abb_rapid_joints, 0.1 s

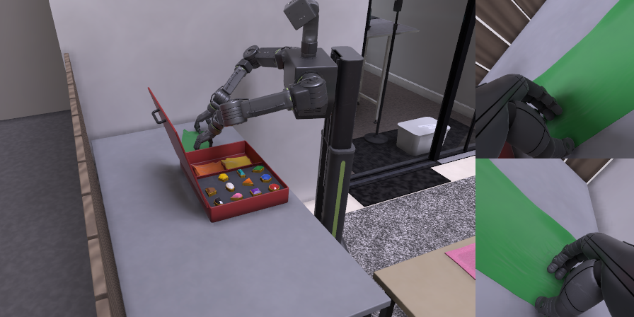R joints 73 62 -109 106 27 -43 78, 509 -280 13, 2 0 -100, 100 2 2, 31, tips 12 16 104, 18 60 105, 4 60 105, -11 61 102, -24 61 92. L joints 78 2 -115 86 38 -71 108, 503 -76 13, 3 0 -100, -100 -3 -3, 32, tips 12 -16 104, 17 -60 106, 4 -61 105, -10 -60 102, -23 -62 92. Torso joints 733. Base. Camera 422 1612 951, -4 -86 -51, -100 6 -2
T_ROB_R: MoveAbsJ [73.2,62.3,-108.7,106.4,26.9,-42.6,77.6], vmax, fine, tool0;
T_ROB_R: g_MoveTo 30.9;
T_ROB_R: Set_thumb [12.4,16.3,104.3];
T_ROB_R: Set_index [17.8,59.8,105.4];
T_ROB_R: Set_middle [3.8,59.7,105.1];
T_ROB_R: Set_ring [-10.8,60.5,102.3];
T_ROB_R: Set_little [-23.6,61.1,91.6];
T_ROB_L: MoveAbsJ [78.0,1.7,-115.1,85.6,37.5,-70.6,107.6], vmax, fine, tool0;
T_ROB_L: g_MoveTo 31.6;
T_ROB_L: Set_thumb [12.3,-16.4,104.3];
T_ROB_L: Set_index [17.4,-60.3,105.6];
T_ROB_L: Set_middle [3.8,-60.8,105.0];
T_ROB_L: Set_ring [-10.4,-60.5,102.3];
T_ROB_L: Set_little [-23.5,-62.0,91.7];
Set_torso [732.7];
Set_base [0.0,0.0,0.0];

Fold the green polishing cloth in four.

T_ROB_R: MoveAbsJ [72.8,62.1,-108.7,106.0,26.5,-42.4,77.9], vmax, fine, tool0;
T_ROB_R: g_MoveTo 22.9;
T_ROB_R: Set_thumb [12.4,20.3,104.3];
T_ROB_R: Set_index [17.9,54.8,105.4];
T_ROB_R: Set_middle [3.8,54.7,105.1];
T_ROB_R: Set_ring [-10.8,54.5,102.3];
T_ROB_R: Set_little [-22.6,56.1,91.6];
T_ROB_L: MoveAbsJ [77.5,1.5,-115.4,84.9,37.2,-70.3,107.7], vmax, fine, tool0;
T_ROB_L: g_MoveTo 23.3;
T_ROB_L: Set_thumb [12.3,-20.4,104.3];
T_ROB_L: Set_index [17.4,-54.3,105.5];
T_ROB_L: Set_middle [3.8,-56.8,105.0];
T_ROB_L: Set_ring [-10.4,-55.5,102.3];
T_ROB_L: Set_little [-23.5,-57.0,91.7];
Set_base [-0.2,0.0,0.0];
